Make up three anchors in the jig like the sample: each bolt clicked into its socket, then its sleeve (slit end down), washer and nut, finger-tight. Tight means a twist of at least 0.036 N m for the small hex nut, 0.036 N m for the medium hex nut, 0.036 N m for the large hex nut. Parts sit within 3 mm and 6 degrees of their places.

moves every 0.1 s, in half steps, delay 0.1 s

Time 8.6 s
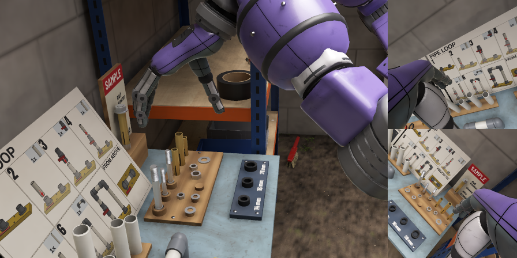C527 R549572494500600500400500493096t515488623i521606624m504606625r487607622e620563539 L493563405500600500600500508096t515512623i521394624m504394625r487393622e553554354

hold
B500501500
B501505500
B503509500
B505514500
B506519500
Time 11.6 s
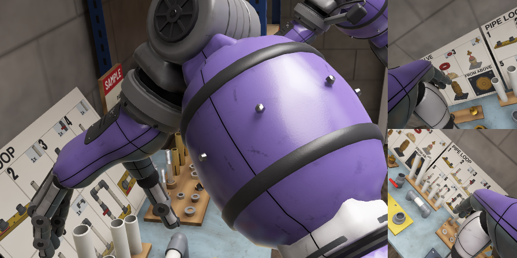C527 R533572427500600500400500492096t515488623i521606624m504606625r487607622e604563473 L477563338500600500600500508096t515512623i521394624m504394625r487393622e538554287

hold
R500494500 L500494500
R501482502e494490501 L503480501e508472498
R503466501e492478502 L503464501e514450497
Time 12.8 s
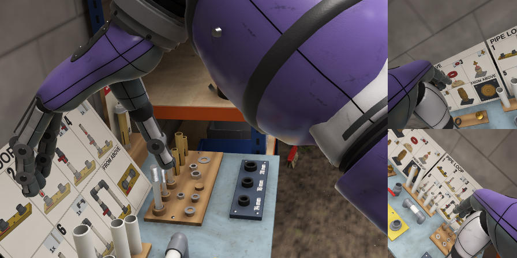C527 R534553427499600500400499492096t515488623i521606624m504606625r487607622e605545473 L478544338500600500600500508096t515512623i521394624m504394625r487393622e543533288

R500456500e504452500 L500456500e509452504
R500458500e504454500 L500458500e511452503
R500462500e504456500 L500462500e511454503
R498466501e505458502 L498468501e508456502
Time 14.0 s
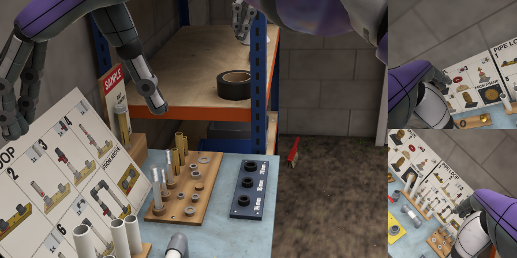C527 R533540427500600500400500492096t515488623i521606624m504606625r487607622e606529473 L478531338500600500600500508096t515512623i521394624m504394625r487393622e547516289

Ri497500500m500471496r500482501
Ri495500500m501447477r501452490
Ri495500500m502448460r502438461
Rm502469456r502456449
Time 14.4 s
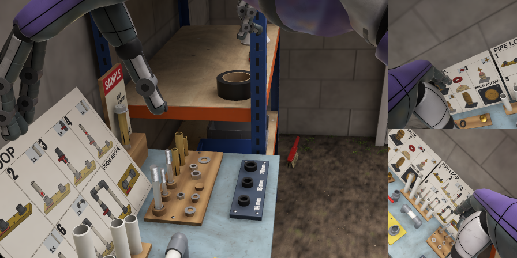C527 R533540427500600500400500492081t515488623i517605624m505563612r488571618e606529473 L477531338500600500600500508096t515512623i521394624m504394625r487393622e547516289

Rm501489472
Rr501498481
Rm500499496r500500492
hold
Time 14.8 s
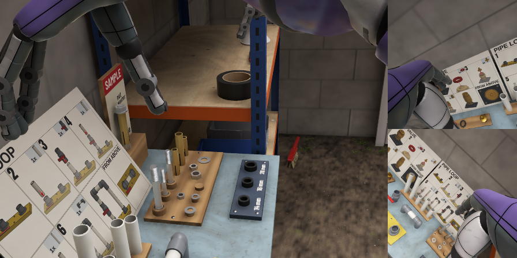C527 R533540427500600500400500492071t515488623i515605624m506543576r490540569e606529473 L477531338500600500600500508096t515512623i521394624m504394625r487393622e547516289

Rr500500498
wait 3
R497500504500502500500
R491504509496506500500
R483512519493512499500
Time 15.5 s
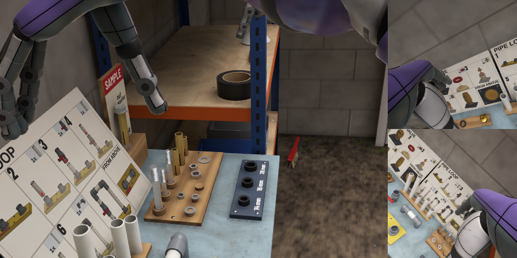C527 R533540427500600500400500493071t515488623i515605624m506543574r490540566e606529473 L477531338500600500600500508096t515512623i521394624m504394625r487393622e547516289

R475520530488518500500e494524506
R466526537485522497500
R458536544482528496500
R451548547481532494500e474548507
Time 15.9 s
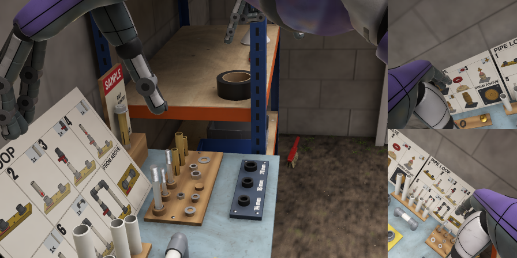C527 R527544433501600490400501506071t515488623i515605624m506543574r490540566e605533474 L478531338500600500600500508096t515512623i521394624m504394625r487393622e547516289

R444560547481534494500e471548505
R439568543484536491500e467548502
R436578537485536490500
R432588530489536488500e451550495 Le502500499
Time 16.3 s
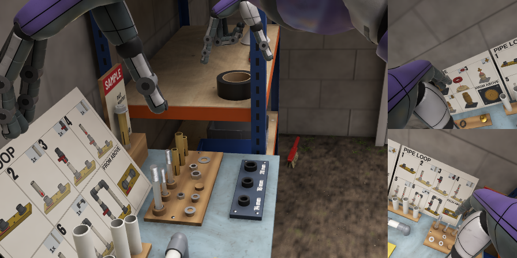C527 R516556442502597476405509529071t515488623i515605624m506543574r490540566e598544475 L478531338500600500600500508096t515512623i521394624m504394625r487393622e547515289

R430594522493536488500e445550491
R426592511499536489500e434542484
R428596503503534489500e431536478
R432586496509530491500e435526476
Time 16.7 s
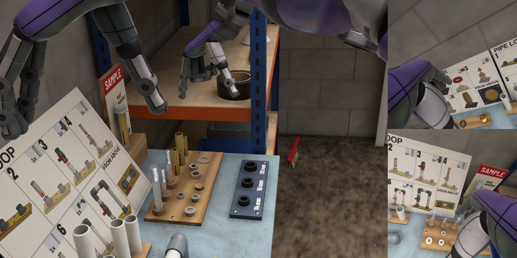C527 R501575446504596471416519551071t515488623i515605624m506543574r490540566e587553473 L477531338500600500600500508096t515512623i521394624m504394625r487393622e547515289

R436578492512526493500e435518474
R442566491518524495500e439512472
R447554490520520498500e440506469
R450544491522518499500e444500469
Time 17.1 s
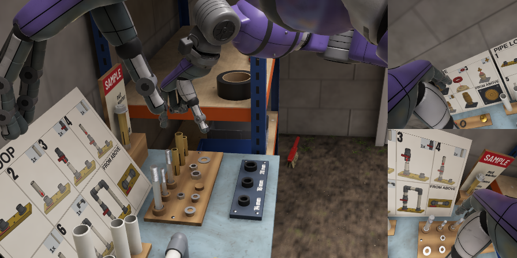C527 R489591445505598479428518567071t515488623i515605624m506543574r490540566e574558468 L477531338500600500600500508096t515512623i521394624m504394625r487393622e547515289

R455534493522516502500e452498471
R462522493521512505500e461494475
R470514496519510506500e468492479
R477508499516506505500e478492485
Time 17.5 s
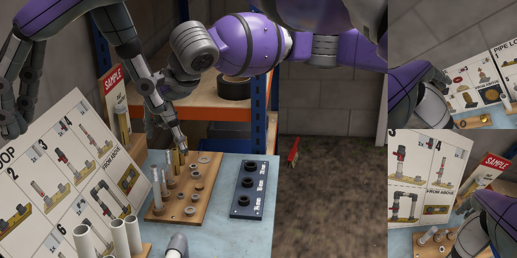C527 R480597444502600493435507576071t515488623i515605624m506543574r490540566e564557462 L477531338500600500600500508096t515512623i521394624m504394625r487393622e547515289

R484506500511504503500e485492490
R490502499506502503500e493494495
Re496500497
hold
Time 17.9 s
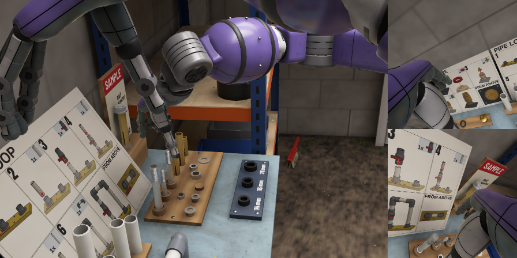C527 R477598444500600500437500578071t515488623i515605624m506543574r490540566e560556459 L477531338500600500600500508096t515512623i521394624m504394625r487393622e547515289

hold
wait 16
R496506502t500502501i500492502
R495514503t500507502i500487502
R490520503t500512501i500484501
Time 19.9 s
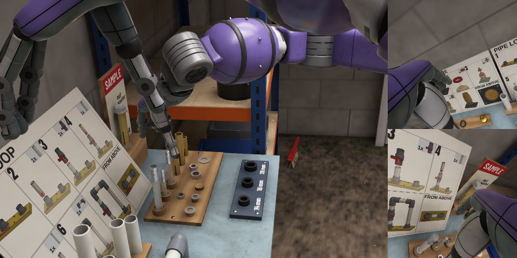C527 R476598444500600500437500578070t515488623i515604624m506543574r490540566e560556459 L477531338500600500600500508096t515512623i521394624m504394625r487393622e547515289

R488522502t500513501i500488500
R489524501502500499500t500509500i500490500
R490524503t500507500i500488500
R492518502500500500500t500508500i500488500
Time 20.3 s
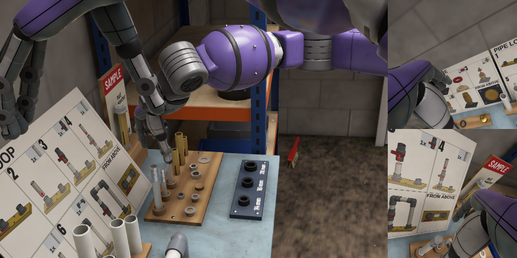C527 R474603445500600500437500578047t515502625i515586625m506543574r490540566e559558458 L477531338500600500600500508096t515512623i521394624m504394625r487393622e547515289

R495512503t500509500i500489500
R496506502t500509500i500495500
Rt500509500i500496500
Rt500509500
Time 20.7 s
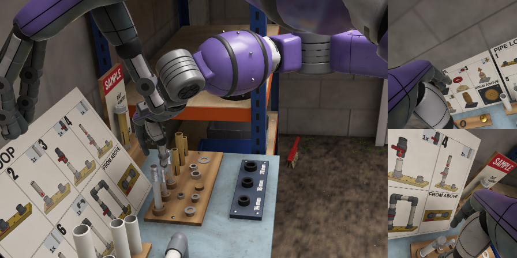C527 R473606445500600500438500578031t515512625i515573626m506543574r490540566e558559458 L477531338500600500600500508096t515512623i521394624m504394625r487393622e547515289

Rt500501500
Rt501509498i501488497m500501499r500500499
R500502500t500503500i500499500m500501500r501500500
R499518498t500508499i500495499r500500499
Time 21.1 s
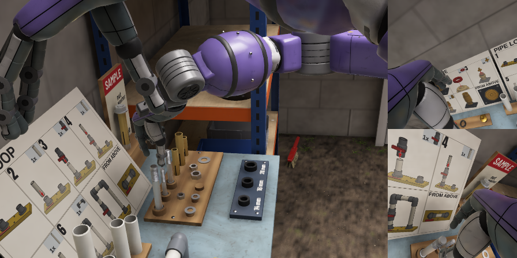C527 R473606445500600500437500578022t515519625i516569625m506543574r490540566e558559457 L477531338500600500600500508096t515512623i521394624m504394625r487393622e547515289

R501534497t500508499i500494499m500500497r500500497
R501540497t500503500i500497500m500500501r500500501
R500536500t500503500r500500501
R500524500t499502501i499505502r500500502
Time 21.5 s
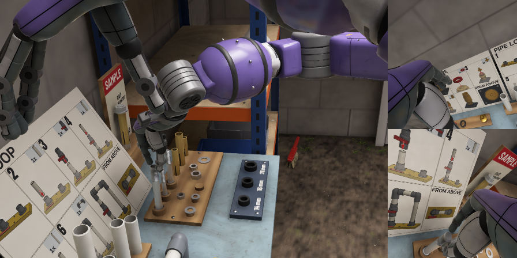C527 R473611445500600500437500578010t515528624i516562624m506544572r490540564e558561457 L477531338500600500600500508096t515512623i521394624m504394625r487393622e547515289

Ri499503501
Rt500504500
Rt500505500
Rt500505500
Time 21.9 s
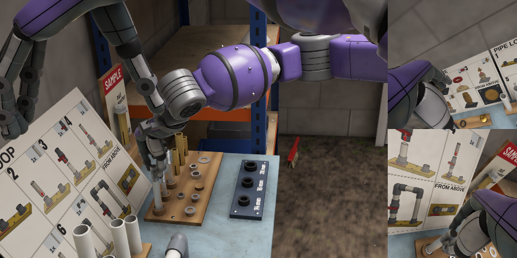C527 R473614445500600500438500578010t515530625i515566626m506544574r490540566e558562457 L477531338500600500600500508096t515512623i521394624m504394625r487393622e547515289

Rt500504500
Rt500505500
Rt500505500
Rt500505500
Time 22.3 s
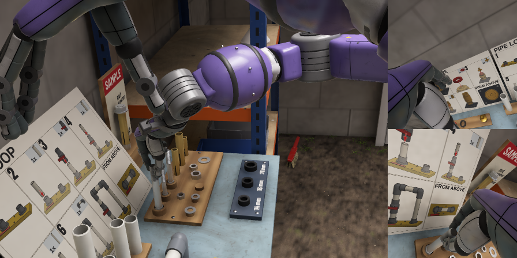C527 R473614445500600500437500578004t515536625i515566626m506544574r490540566e558562457 L477531338500600500600500508096t515512623i521394624m504394625r487393622e547515289

R500496500t500503500
R500480500t501503498i501493498m500500499
R502464504t501507497i502489497m500500497r500500497
R517460514t501510496i502486497
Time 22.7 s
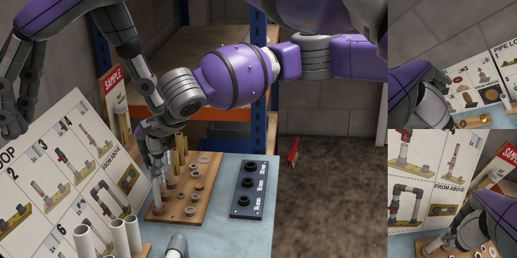C527 R473613445500600500437500578001t515539625i515567626m506544574r490540566e558561457 L477531338500600500600500508096t515512623i521394624m504394625r487393622e547515289

R537468525m500500497r500500497
R562476542i500496499m500500497r500500497
R580484554t499495502i499504502m500500503r500500503
R589492563t499498502i499501502
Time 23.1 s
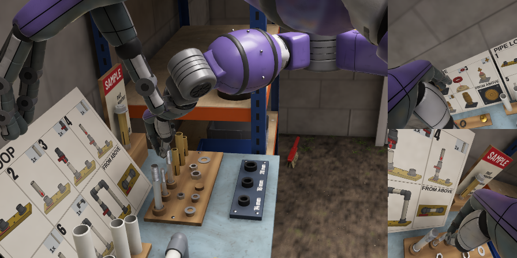C527 R480606450500600500437500578000t516545622i516556624m506544570r490540562e565558463 L477531338500600500600500508096t515512623i521394624m504394625r487393622e547515289

R590498565
R589500563t500501501i500495500
R592502564i501494500
R589504563i501494500
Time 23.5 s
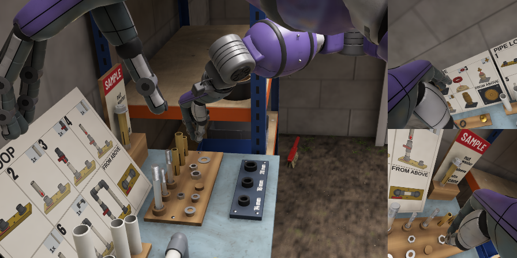C527 R499605463500600500437500578000t515542624i516557626m506544574r490540566e585554472 L477531338500600500600500508096t515512623i521394624m504394625r487393622e547515289

R591508562t501503499i501496499
R589510563t501509497i501492497m500500498r500500498
R585512559t501510497i501491497m500500497r500500497e594474501
R570514548t501508497i501495498m500500497r500500497
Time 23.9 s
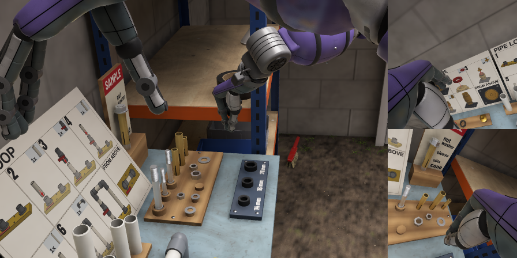C527 R517606475500600500437500578000t515541625i517552626m506544574r490540566e606547476 L478531338500600500600500508096t515512623i521394624m504394625r487393622e547515289

R548514533t500502499i500500501
R524510519m500500501r500500501
R507506505t501512496i501490496m500500501
Rt501515495i502486495m500500497r500501498
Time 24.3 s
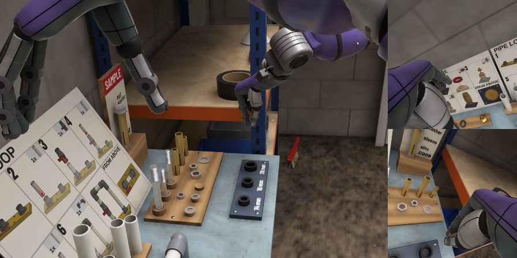C527 R528609483500600500437500578000t515541625i517553626m506544571r490540563e617544475 L478531338500600500600500508096t515512623i521394624m504394625r487393622e547515289

Rm500500497r500500497
R496498497t502513496
R479498486t502505498i501494498m500500501r500500501
R457498471t501491500i499508500m500500503r500500503
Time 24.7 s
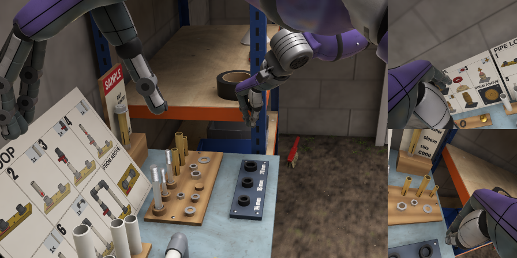C527 R528609483500600500437500578000t514543625i516552626m506544569r490540561e617544475 L478531338500600500600500508096t515512623i521394624m504394625r487393622e547516289

R435498456t501482500i499518500m500500505r500500505
R419496444t500483500i498519500
R411494437t500488500i499512500
R411494437
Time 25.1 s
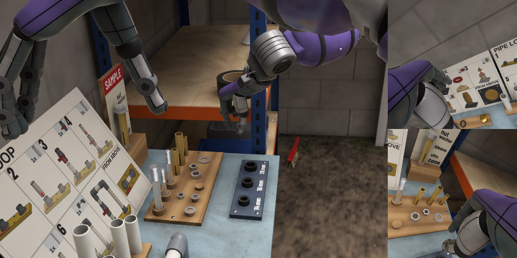C527 R516608475500600500437500578012t515528625i515566626m506544574r490540566e604548476 L477531338500600500600500508096t515512623i521394624m504394625r487393622e547515289

R412494439
R411494437e401522472
R411496437e400520463
R412494439
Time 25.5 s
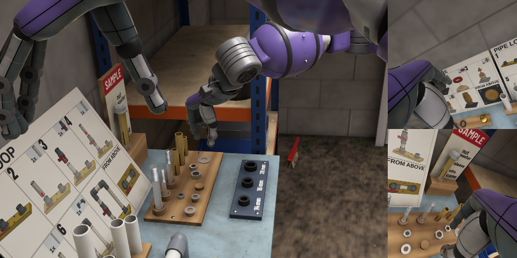C527 R498607462501600500438501578018t515523624i515570626m506544574r490540566e583555472 L478531338500600500600500508096t515512623i521394624m504394625r487393622e547515289

R414498440
R416494443
R433496452
R452496467
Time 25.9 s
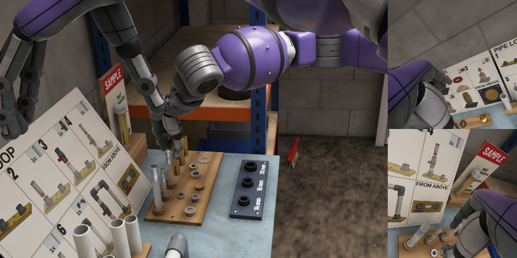C527 R479606449501600500438501578018t515523625i515570626m506544574r490540566e564558462 L477531338500600500600500508096t515512623i521394624m504394625r487393622e547515289

R474498482
hold
hold
hold
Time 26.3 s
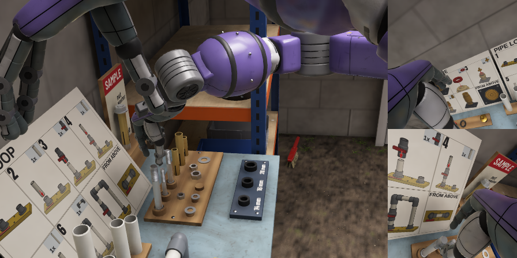C527 R473606445500600500438500578018t515523624i515570626m506544574r490540566e558559457 L477531338500600500600500508096t515512623i521394624m504394625r487393622e547515289

hold
hold
R500516500
R500534500t500504500i500496500
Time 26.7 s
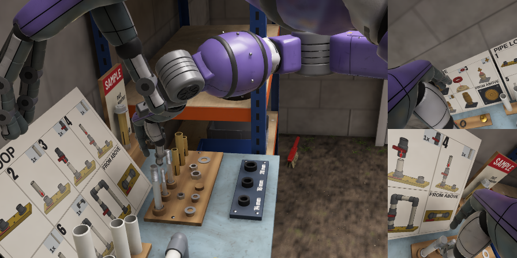C527 R473606445500600500437500578018t515523624i515570626m506544574r490540566e558559457 L477531338500600500600500508096t515512623i521394624m504394625r487393622e547515289

R500542500t500507500i500494500
R500538500i500494500
R500522500t500505500i500493500
R500508500t500504500i500493500
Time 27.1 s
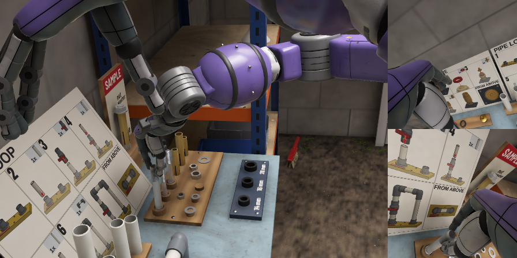C527 R473614445500600500437500578009t515530625i515564626m506544574r490540566e558562457 L477531338500600500600500508096t515512623i521394624m504394625r487393622e547515289

Rt500504500i501493500
Rt500505500i501493500
Rt500503499i501495499
Rt500507498i501492497m500500498r500500498
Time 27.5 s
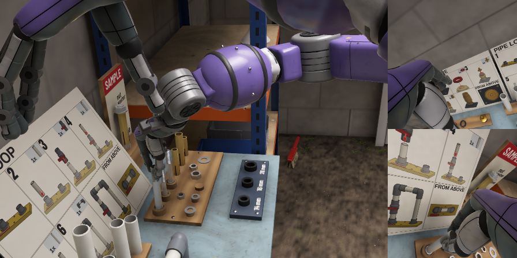C527 R473614445500600500438500578004t515532625i516559627m506544574r490540566e558562457 L478531338500600500600500508096t515512623i521394624m504394625r487393622e547515289

Rt501512496i502488495m500500497r500500497
Rm500500497
Rt501514496i502487496m500500497r500500497
Rm500500497r500500497
R500496500m500500497
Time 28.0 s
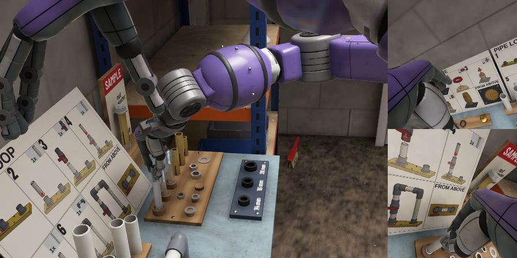C527 R473614445500600500437500578003t515533624i516558626m506544570r490540562e558562457 L477531338500600500600500508096t515512623i521394624m504394625r487393622e547515289

R500480500t502512496m500500497r500500497
R502462504
R517458514m500500497r500501497
R537464525
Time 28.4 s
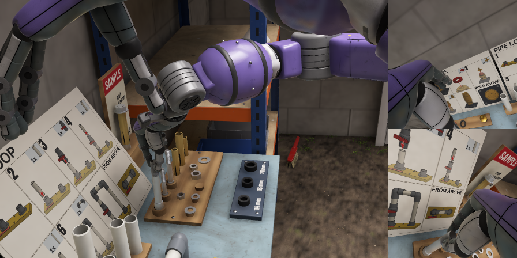C527 R473609445500600500438500578003t515533624i516558626m506544567r490541559e558561457 L477531338500600500600500508096t515512623i521394624m504394625r487393622e547515289

R561476544m500500497r500501498
R576484556
R587490564
R590494565m500501498r500501499
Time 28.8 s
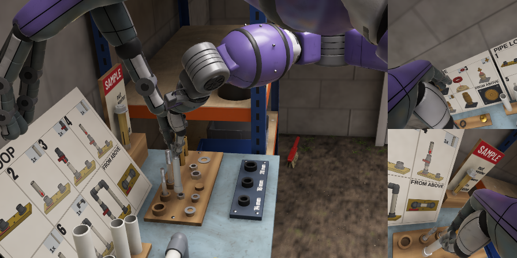C527 R486605455500600500437500578003t516533624i516558626m507544564r490542557e569558465 L477531338500600500600500508096t515512623i521394624m504394625r487393622e547515289

R589498563
R590502565
R588504566
R588506566
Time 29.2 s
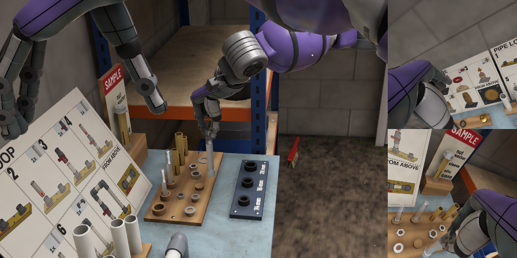C527 R505605468500600500437500578004t516533624i516558626m507545563r490543556e590553474 L477531338500600500600500508096t515512623i521394624m504394625r487393622e547515289

R586508562e596472509
R583510560 L500500500
R568512549
R549514535
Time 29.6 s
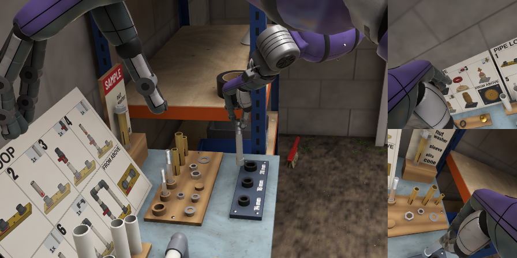C527 R523607481500600500437500578004t516533624i516558626m507545562r490543556e610547476 L477531338500600500600500508096t515512623i521394624m504394625r487393622e547515289

R525510516
hold
hold
hold
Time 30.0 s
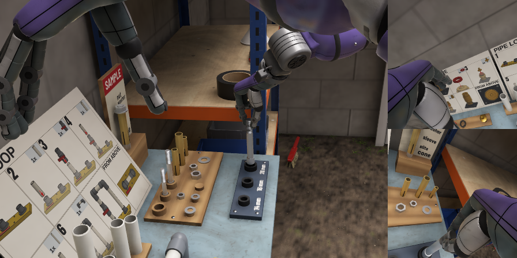C527 R527609484500600500437500578004t516533624i516558626m507545562r490543556e616544475 L477531338500600500600500508096t515512623i521394624m504394625r487393622e547515289

hold
R499500503
R499504503
R499508503
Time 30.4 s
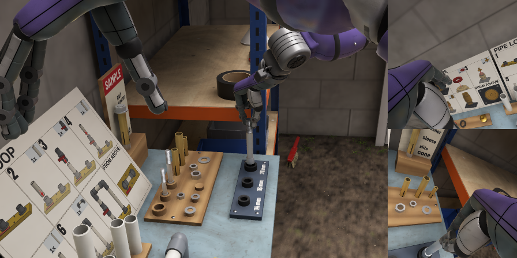C527 R527609484500600500437500578004t516533624i516558626m507545562r490543556e616544475 L477531338500600500600500508096t515512623i521394624m504394625r487393622e547515289

R501510502
R500510500
R502510499
R501510497
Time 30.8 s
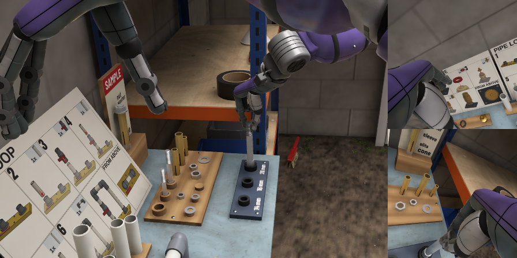C527 R527611484500600500437500578004t516533624i516558626m507545562r490543556e616544475 L477531338500600500600500508096t515512623i521394624m504394625r487393622e547515289

R501510497
hold
hold
hold
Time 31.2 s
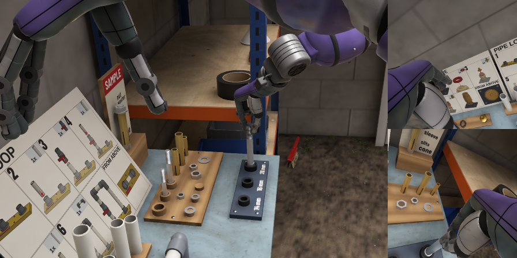C527 R527613484500600500438500578004t516533624i516558626m507545562r490543556e615544475 L477531338500600500600500508096t515512623i521394624m504394625r487393622e547515289

R500502500t500506499i501493498
Rt500501500i500499500
R500500500t500499500i500501500
R500496500t500499500i500502500
R500486500t500498500i500502500
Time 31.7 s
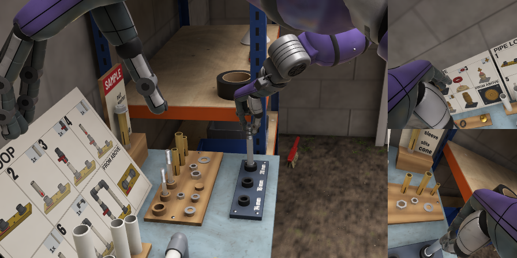C527 R527613484500600500437500578006t515531625i515559627m507545562r490543556e615544475 L477531338500600500600500508096t515512623i521394624m504394625r487393622e547515289

R502476499t500497500i499503500
R506470494t500492499i499509499m500499504r500499504
R510472490t500494500r500499505
R516482480t500497500i500505499m500499508r500499505
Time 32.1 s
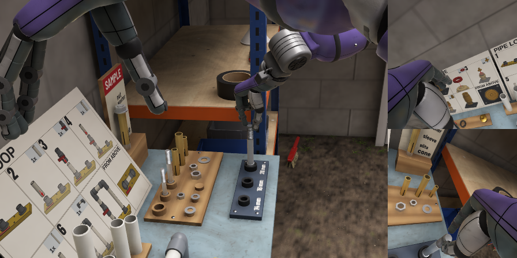C527 R528609484500600500437500578011t515528625i515563626m507545563r490542557e617544475 L477531338500600500600500508096t515512623i521394624m504394625r487393622e547515289

R521496472t500501500m500500505r500499505
R518508479t500501500m500501504r500499505e515504499
R509512491m500500502
R501514497m499500502
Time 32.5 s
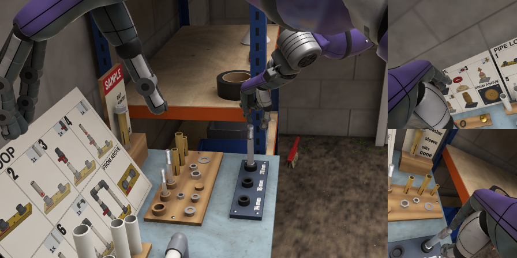C527 R531607479500600500437500578016t515525624i515568625m507544570r490541564e620543475 L477531338500600500600500508096t515512623i521394624m504394625r487393622e547515289

R500512500m499500502
R502512499m500500502
hold
hold
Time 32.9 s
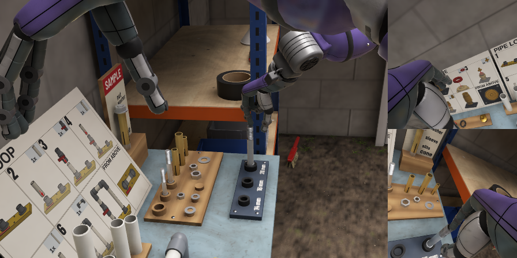C527 R531608479499600501438499578016t515525624i515568625m506544573r490541565e620543475 L478531338500600500600500508096t515512623i521394624m504394625r487393622e547515289

R497496499m500500501
R490482499i500500501
R465476494
R441482489
